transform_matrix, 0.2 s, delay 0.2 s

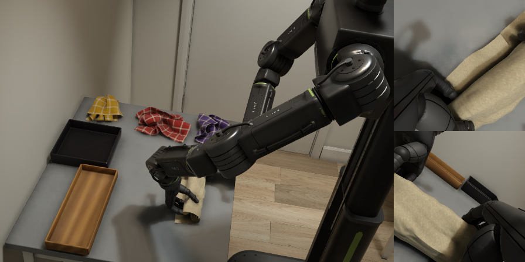R 380 -30 24, 26 12 -96, 96 1 27, 63, tips 12 2 105, 17 78 106, 3 78 105, -10 76 102, -23 77 91. L 381 95 25, -84 -12 -53, -53 0 85, 13, tips 13 -24 104, 17 -50 105, 3 -49 105, -11 -49 102, -23 -46 92. Base. Camera 336 1093 1111, 5 -78 -63, -98 -15 11
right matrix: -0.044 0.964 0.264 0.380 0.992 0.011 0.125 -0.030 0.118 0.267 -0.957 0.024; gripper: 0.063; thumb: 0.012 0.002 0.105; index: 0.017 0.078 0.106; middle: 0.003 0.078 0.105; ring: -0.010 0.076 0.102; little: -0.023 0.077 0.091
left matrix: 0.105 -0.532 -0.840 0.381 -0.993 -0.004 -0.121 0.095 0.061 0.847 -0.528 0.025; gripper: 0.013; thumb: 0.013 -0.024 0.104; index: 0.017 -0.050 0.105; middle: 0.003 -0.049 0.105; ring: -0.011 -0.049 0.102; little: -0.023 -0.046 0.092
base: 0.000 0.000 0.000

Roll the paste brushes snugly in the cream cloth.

right matrix: -0.045 0.961 0.274 0.380 0.992 0.010 0.128 -0.030 0.121 0.278 -0.953 0.025; gripper: 0.064; thumb: 0.013 0.002 0.105; middle: 0.003 0.077 0.105; ring: -0.010 0.078 0.102; little: -0.023 0.079 0.091
left matrix: 0.106 -0.530 -0.841 0.382 -0.993 -0.004 -0.122 0.095 0.061 0.848 -0.527 0.024; gripper: 0.000; thumb: 0.014 -0.037 0.100; index: 0.017 -0.044 0.103; middle: 0.004 -0.047 0.104; ring: -0.010 -0.048 0.102
